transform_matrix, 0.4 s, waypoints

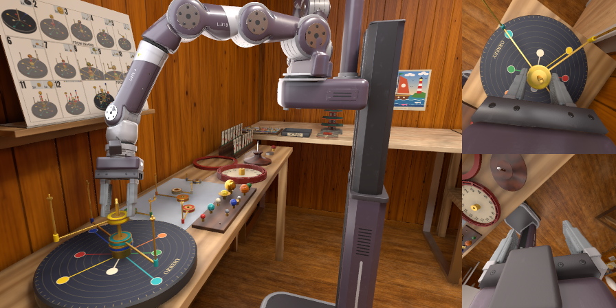R 177 -446 297, 0 0 -100, -47 -88 0, 94. L 411 559 139, -15 38 -91, 92 39 0, 46. Base. Camera -37 1040 426, 33 -91 -24, -94 -34 0
right matrix: 0.881 -0.473 -0.001 0.177 -0.473 -0.881 0.001 -0.446 -0.001 0.000 -1.000 0.297; gripper: 0.094
left matrix: -0.353 0.923 -0.154 0.411 0.842 0.386 0.376 0.559 0.407 0.003 -0.914 0.139; gripper: 0.046
base: 0.000 0.000 0.000

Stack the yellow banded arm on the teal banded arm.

right matrix: 0.881 -0.473 -0.002 0.177 -0.473 -0.881 0.002 -0.446 -0.003 -0.001 -1.000 0.297
left matrix: -0.353 0.923 -0.153 0.411 0.843 0.385 0.376 0.558 0.406 0.003 -0.914 0.097; gripper: 0.036
